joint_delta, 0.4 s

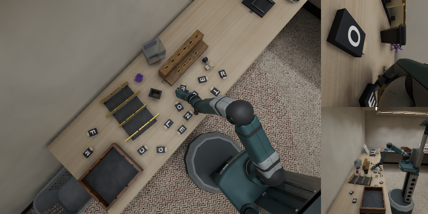R joints 3 55 113 -40 -55, 636 -47 14, 40 -51 -76, 79 61 0, 22, tips 15 21 125, 15 73 125, 6 43 74. Torso joints 672. Base. Camera 462 287 1221, 15 -12 -98, -64 -77 0

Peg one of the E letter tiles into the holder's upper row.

R504468522497511483t501511497i502488498m500500495 B500500500
